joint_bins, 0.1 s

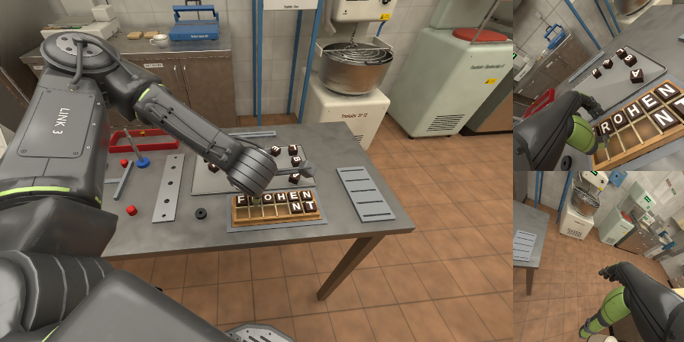R joints 143 78 -97 102 95 -98 24, 391 -413 348, 0 0 -100, 100 0 0, 96, tips 15 -12 123, 21 106 124, 4 106 125, -13 107 122, -28 104 102. L joints 110 41 -121 136 59 -90 130, 393 190 49, 0 0 -100, -83 -55 0, 37, tips 15 -21 124, 24 -72 126, 7 -73 125, -10 -41 66, -21 -40 59. Torso joints 401. Base. Head 27 47. Camera 94 34 491, 61 31 -73, 45 -89 0

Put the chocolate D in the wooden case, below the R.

128 128 128 128 128 128 128 255 128 128 128 128 128 128 128 128 128 128 128 128 128 128 128 131 131 131 125 136 124 129 98 128 128 128 128 128 128 128 128 128 128 128 128 128 128 128 128 128 128 128 128 128
